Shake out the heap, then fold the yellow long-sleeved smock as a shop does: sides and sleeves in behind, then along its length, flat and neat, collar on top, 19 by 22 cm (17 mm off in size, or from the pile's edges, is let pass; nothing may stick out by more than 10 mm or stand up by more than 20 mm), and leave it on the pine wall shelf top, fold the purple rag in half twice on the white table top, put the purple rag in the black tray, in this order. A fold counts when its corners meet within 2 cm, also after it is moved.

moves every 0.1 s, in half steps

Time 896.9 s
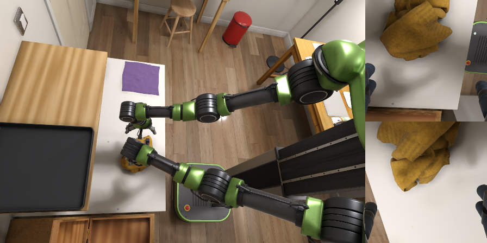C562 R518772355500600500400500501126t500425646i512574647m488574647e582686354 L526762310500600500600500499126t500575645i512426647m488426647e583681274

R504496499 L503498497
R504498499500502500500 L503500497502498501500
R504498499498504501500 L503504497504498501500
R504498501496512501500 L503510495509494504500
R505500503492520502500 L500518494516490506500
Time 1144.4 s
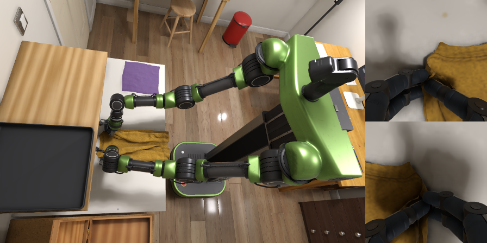C562 R473804365468595498466490593000t500496640i512504643m488507644e570734393 L473804322468595499528511595000t500506641i512494644m488493644e572733298

Rt500511495i500492497m500487495 Li500512495m500513495
Rt500514493i500490496m500484493 Lt500483491i500514493m500515493
Rm500485493
Rt500517491i500488494m500482492 Lt500482490i500515492m500516492
Rt500518490i500487493m500482491 Lt500481489i500516492
Rm500481490 Lm500517491
Rt500518489i500486493
Rt500516491i500488494m500483491
Rt500518489i500487493m500481490
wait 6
R506494500501500502500 L506494500501500504500
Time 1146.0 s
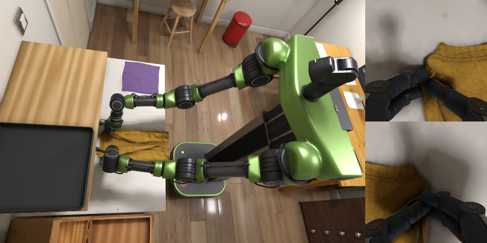C562 R473804365468595498465490593000t500496640i512502642m488507645e570734393 L473804322468595499528511595000t500506641i512495644m488493644e571733298

R511490501500500506500 L513488501500500506500
R519480501499500513500t500516491i500490495m500482491 L523480500499500513500
R530468502499500519500t500515492i500491496m500483492 L532468502500500521500
R538456502501500525500i500490495 L542458501499500525500
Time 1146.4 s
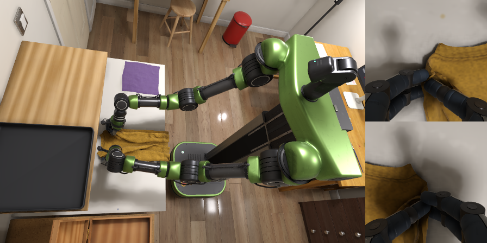C562 R475801365461592498466488593000t500497641i512502643m488507645e576740393 L476801322460592499527513595000t500506641i512495644m488493644e578740297

R546448502500498529500t500517490i500489494m500481490 L548448501497502528500
R549442503502496531500t500518489i500488493m500480489 L551442503496504530500
R549442503502496531500 L551442503496504530500
R549442503502496531500t500518489 L551444503496504530500
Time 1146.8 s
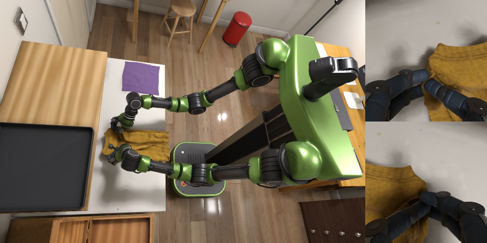C562 R483791366446584498467481593000t500497641i512502642m488507645e591750395 L484791323445584498526519595000t500506641i512495644m488493644e594750296

R551446503502496531500 L551446503495506528500
R553450504504492530500 L552450502493508529500
R552456502506492528500 L552456500491508527500
R540470501505494519500 L539470499493506521500
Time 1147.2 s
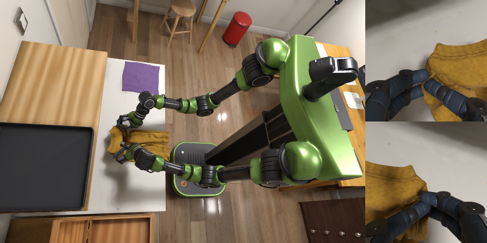C562 R491783366433574497467474591000t500497641i512502642m488507645e604757396 L492783323433574498526527593000t500506641i512495644m488493644e607757296

hold
hold
hold
hold
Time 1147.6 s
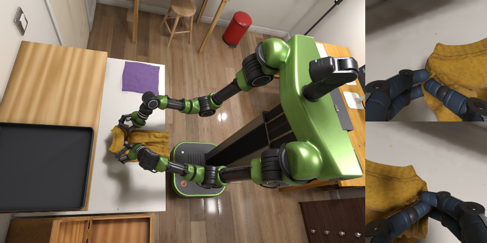C562 R492782366431572497468472590000t500497641i512502642m488507645e608758396 L493782323430572497526529592000t500506641i512495644m488493644e611758295

hold
hold
R521486502505494509500 L521486500496504509500
R538476502507490519500 L538476502490508517500
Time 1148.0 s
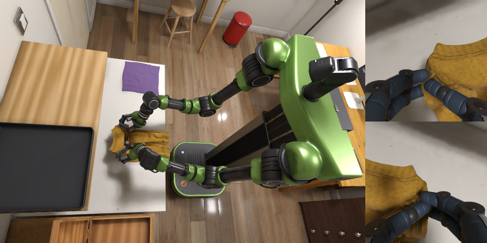C562 R493781366429571497467470590000t500497641i512502642m488507645e609759396 L494781323429570497526530592000t500506641i512495644m488493644e611758295

R555468503511488526500 L554470502488512524500
R561466502512486530500 L561466502487514528500
R563470503512486530500 L563470501485514529500
R561478504512486530500 L563478501485514529500
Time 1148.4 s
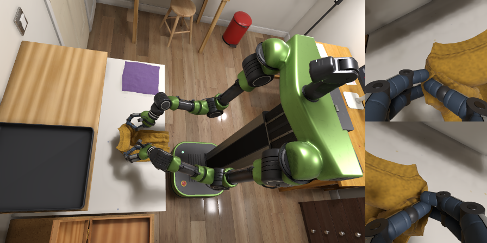C562 R503776367419558496466459585000t500497640i512502642m488507645e621762398 L504776324418558498528541587000t500506641i512495644m488493644e624762294

R561486504512486530500 L563486501485514527500
R563492503514486529500 L563492501485514527500
R566498505516486529500 L565498501483514528500
R568502504516486527500 L569502502480514526500
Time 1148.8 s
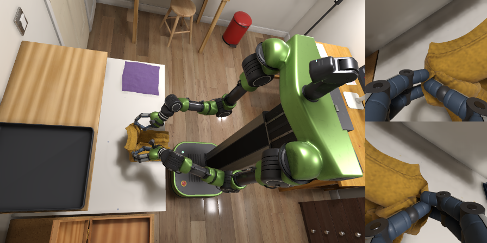C562 R513775367411545493467447578000t500497640i512502642m488507645e636763401 L514775324411545501527553580000t500506641i512495643m488493644e638763291

R569504504518486526500 L571506501480514526500
R569506504518486526500 L571508501480514524500
R571510503520486526500 L569510502480514524500
R571512503518486526500 L569510502480514524500
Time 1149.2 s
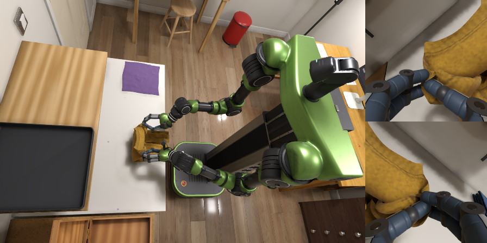C562 R524776368406532489470435569000t500497640i512502642m488507645e652762404 L525776324405532504525566571000t500506641i512495643m488493644e653762287

R570512506520488526500 L569512502480514524500
R568514506520488526500 L569514502480512524500
R568520504519490524500 L567520502479510522500
R566526505520490521500 L567526502479510520500
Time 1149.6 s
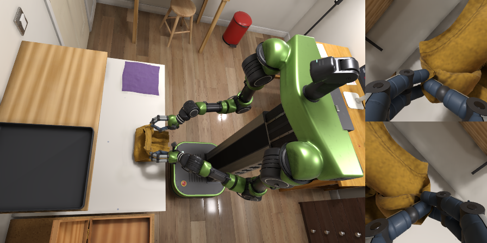C562 R535778368403520486475424560000t500497640i512502642m488507645e666758409 L536778325402520507520577561000t500506641i512496643m488493644e667759282

R566532505520490521500 L565534501479508520500
R563538503520492521500 L565540501478508519500
R563544503520492521500 L563544501478508519500
R561546504520492519500 L561546502478508519500
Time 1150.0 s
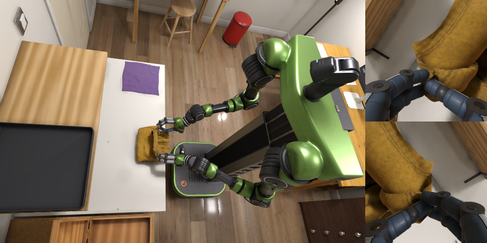C562 R545784369402510483483415549000t500498640i512502642m488507645e677754414 L546785325401510510514585550000t500505641i512496643m488493644e676755274

R559548504520492519500 L558548500478508519500
R555548505519494517500 L556548501480506518500
R551546505517496516500 L550546501481506516500
R542542503514496515500 L542540503485504514500
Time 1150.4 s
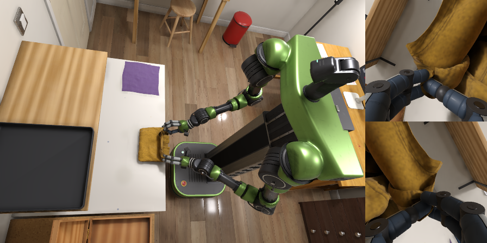C562 R554792369402502480490409539000t500498640i512502642m488507645e682750420 L555792325401502513507592540000t500505641i512496643m488493644e679752267

R532534502511498511500 L532532502488504510500
R521524502507498509500 L521522502491502507500
R513512501 L513512501
L506506498499500502500
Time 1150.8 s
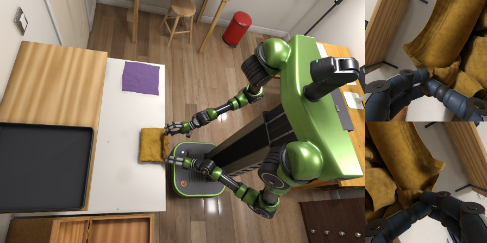C562 R557795369402498479494407536000t500498640i512502642m488507645e683749424 L559796326401498514504594535000t500505641i512496643m488493644e678751262

L502502499
hold
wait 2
R501500502
hold
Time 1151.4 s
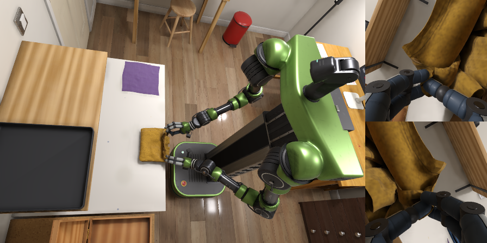C562 R558796369402498479494407536000t500498640i512502642m488507645e682749424 L559796326401498514503593536000t500505641i512496643m488493644e677751262

hold
hold
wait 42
R502502501504498501500 L502502499496502501500
R502506501509496502500 L504506499492504500500
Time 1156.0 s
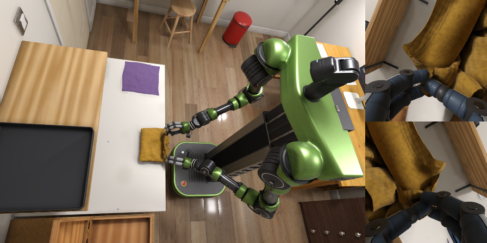C562 R558796369402498478494407535000t500498640i512502642m488507645e683749424 L559796326401498514503594535000t500505641i512496643m488493644e678751262

R505510503516494504500 L506510498486506502500
R507512502520492505500 L508512498480508503500
R507512502518492505500 L508512498480510503500
R506510500516492504500t500517490m500480490 L506510498484508502500t500482490m500516492
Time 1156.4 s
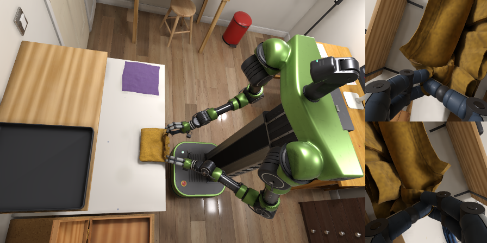C562 R559797369403498474495404526000t500498640i512502643m488507645e683748423 L560798326402498519503596526000t500505641i512496643m488493644e678751262

Rt500510495i500494497m500487494 Lt500489495i500508496m500510495
R502502501t500494502i500507502m500501499 L501502498t500503501i500496501m500498500
Rt500484505i500516504m500511501 Lt500514504i500487503m500489502
Rt500481505i500517503m500513501 Lt500516505i500486503m500488502
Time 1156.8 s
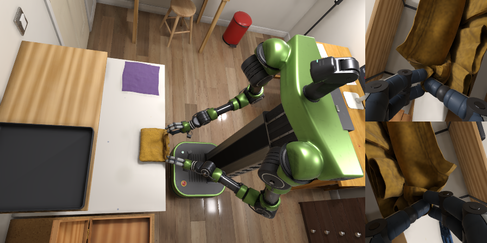C562 R559798370404498472495403522000t500493642i512507644m488510645e684748423 L560799325402498521503597522001t500509642i512491645m488491645e679750263

Rt500484504i500515503m500512501 Lt500513504i500488502
Rt500494501i500506501m500505501 Lt500505502i500495501
Rt500499500i500501500m500501500 Lt500501500
Rt500501500i500499500
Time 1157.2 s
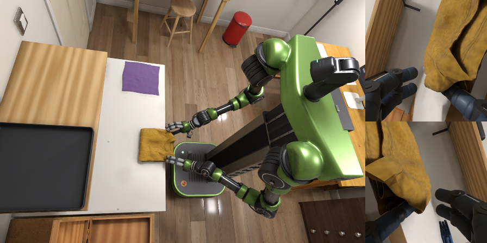C562 R559798370404498472495403522024t500479646i512520647m488520647e684748422 L560798325402498521503597522022t500520646i512481647m488481646e679750263

R500498500 L500498500
R501498502
L502498499
R501498502 L501498498
R501498502
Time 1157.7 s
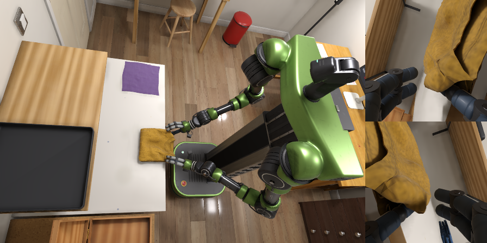C562 R559798370404498472495403522022t500480646i512519647m488519646e684748422 L560798325402498521503597522022t500520645i512481647m488481646e679750262

R501498502
R503498503 L503500497
R508500506 L509500495
R515500510 L516500491
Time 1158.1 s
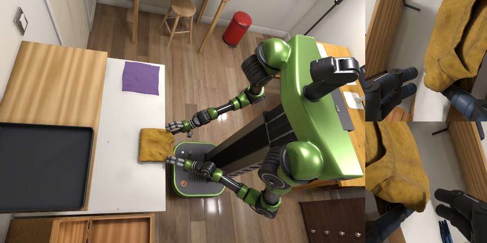C562 R560798370404498472495403522022t500480646i512519647m488519646e685748422 L561798325402498521503597522022t500520645i512481647m488481646e680750262

R523502514 L523500487
R530502517 L529500486
R531502516 L531502485
R533502514 L532502489
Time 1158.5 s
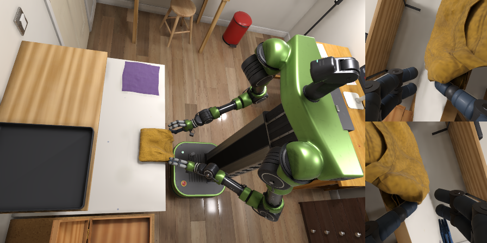C562 R564798373404498472495403522022t500480646i512519647m488519646e689745422 L565798323402498521503597522022t500520645i512481647m488481646e682748259

R532502512 L533502491
R532502510 L535502492
R534502509 L533502493
R534502509 L536504494
